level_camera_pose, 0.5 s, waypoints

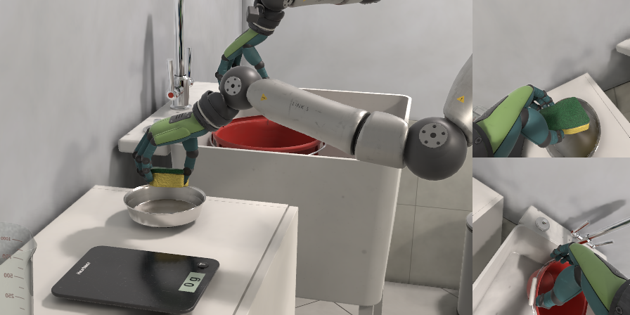R 22 421 1678, 19 98 -5, -90 19 40, 85, tips 15 -3 124, 21 97 125, 4 97 126, -12 97 122, -28 98 106. L -127 484 1319, -19 97 12, 98 20 -7, 46, tips 16 -11 124, 21 -72 125, 4 -72 125, -12 -67 122, -28 -67 109. Camera 828, 0 33 95, 100 -1 0
R506605669519598495410519540085t500500500i500500500m500500500r500500500l500500500 L468621580481597512598520493046t500500500i500500500m500500500r500500500l500500500

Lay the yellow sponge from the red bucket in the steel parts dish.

Rm500501500 L467632580481598510598520493031t499493500i500503500m500502499r500502499l500499500
